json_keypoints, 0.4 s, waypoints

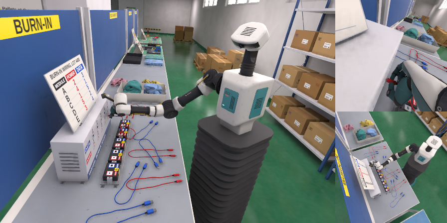R 475 -612 951, 33 -19 -93, -49 -87 0, 0, tips 16 36 105, 18 56 108, 7 45 62, -10 43 55, -22 42 51. Base. Camera 856 581 1619, -52 -73 -44, -83 55 8
{"arm": {"points": [435.5, -589.5, 1061.7, 479.8, -603.1, 950.6, 470.0, -620.5, 950.6], "thumb": [15.9, 36.2, 105.3], "index": [18.5, 56.5, 108.0], "middle": [6.6, 45.1, 62.3], "ring": [-10.3, 43.1, 55.3], "little": [-22.3, 41.8, 50.8]}, "base": [0.0, 0.0, 0.000]}

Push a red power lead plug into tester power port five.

{"arm": {"points": [440.2, -591.3, 1063.3, 485.0, -604.7, 952.4, 475.3, -622.2, 952.3], "thumb": [19.7, 51.9, 96.1], "index": [22.0, 40.7, 97.4], "middle": [6.6, 44.3, 63.1], "ring": [-10.8, 42.8, 55.4], "little": [-21.8, 41.8, 51.1]}, "base": [0.1, 0.0, 0.000]}
